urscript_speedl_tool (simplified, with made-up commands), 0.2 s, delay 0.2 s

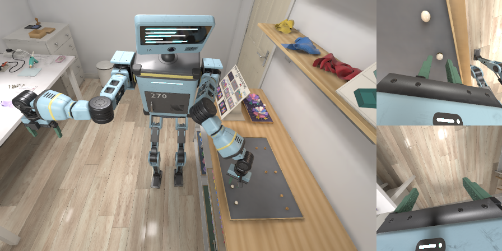R -648 742 653, 0 100 0, 100 0 1, 110. L 325 919 527, 0 100 0, -88 0 47, 34. Base. Camera 969, 6 69 72, 100 -8 0

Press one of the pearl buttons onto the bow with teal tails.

right: speedl(in_tool([0.000, 0.000, 0.000, 0.00, 0.00, 0.00]), a=5)
right: rq_move(0)
left: speedl(in_tool([-0.002, -0.001, 0.042, 0.00, 0.00, 0.00]), a=5)
left: rq_move(175)
set_base([0.000, 0.000, 0.00])
